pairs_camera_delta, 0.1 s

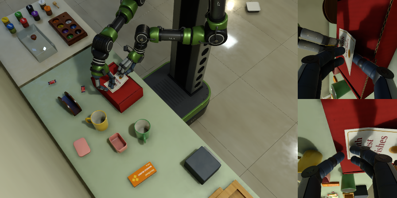R -206 -61 1414, 26 69 68, 73 -60 32, 10, tips 0 -14 145, 12 13 147, -12 13 147. L -136 -129 1441, -60 78 17, 41 11 91, 11, tips 0 15 145, 12 -13 145, -12 -13 146. Base. Camera 1283, -3 -51 -86

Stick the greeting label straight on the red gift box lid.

R: position x=+0 y=+2 z=+6 rotation rx=+0.0 ry=+0.0 rz=+0.1 grip=+1 thumb thumb_x=+0 thumb_y=-1 thumb_z=+0 index index_x=+0 index_y=+1 index_z=+2 middle middle_x=+0 middle_y=+0 middle_z=+0 | L: position x=+2 y=-2 z=+1 rotation rx=+0.0 ry=+0.1 rz=+0.0 grip=+12 thumb thumb_x=+0 thumb_y=+8 thumb_z=+0 index index_x=+0 index_y=-4 index_z=+0 middle middle_x=+0 middle_y=-5 middle_z=+0 | base forward=+0 left=+0 turn_left=+0.0
